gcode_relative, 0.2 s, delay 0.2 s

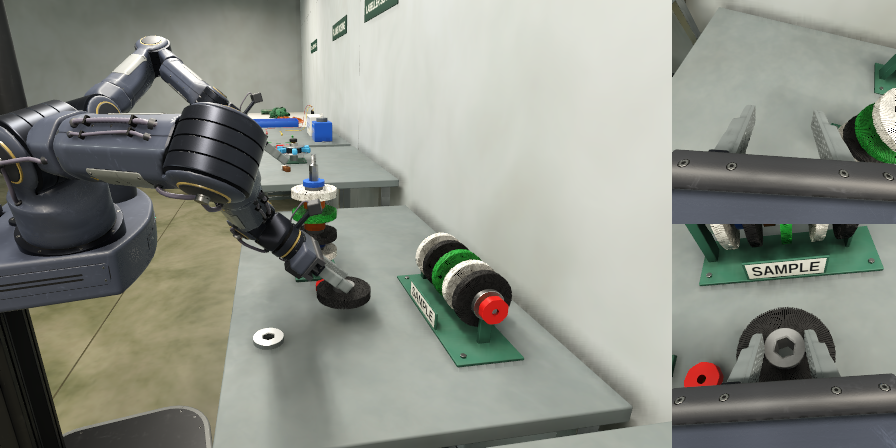R 524 -227 88, 75 -14 -65, -19 -98 0, 42. L 506 198 266, 76 0 -64, -1 -100 0, 59. Base. Camera 247 -937 467, 33 89 -32, 94 -35 0

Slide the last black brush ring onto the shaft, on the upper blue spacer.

T1 G91 G1 X2.0 Y19.8 Z45.2 A0.0 B0.1 C1.2 S32.1
T2 G91 G1 X0.0 Y0.0 Z0.0 A0.0 B0.0 C0.0 S58.4
